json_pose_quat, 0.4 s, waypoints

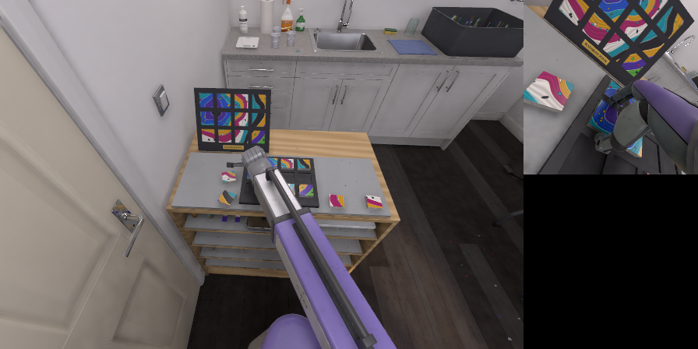R 561 508 42, 0 0 -100, 92 39 0, 60, tips 16 9 122, 24 84 123, 7 83 123, -7 29 65, -17 31 57. Base. Camera 25 207 751, 58 29 -76, 45 -90 0
{"arm": {"position": [0.561, 0.508, 0.042], "rotation": [0.000, -0.553, -0.833, 0.000], "gripper": 0.060, "thumb": [0.016, 0.009, 0.122], "index": [0.024, 0.084, 0.123], "middle": [0.007, 0.083, 0.123], "ring": [-0.007, 0.029, 0.065], "little": [-0.017, 0.031, 0.057]}, "base": [0.000, 0.000, 0.000]}

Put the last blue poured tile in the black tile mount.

{"arm": {"position": [0.560, 0.508, 0.044], "rotation": [0.000, -0.553, -0.833, -0.001], "gripper": 0.062, "thumb": [0.015, 0.009, 0.122], "middle": [0.007, 0.086, 0.123], "ring": [-0.008, 0.029, 0.065]}}
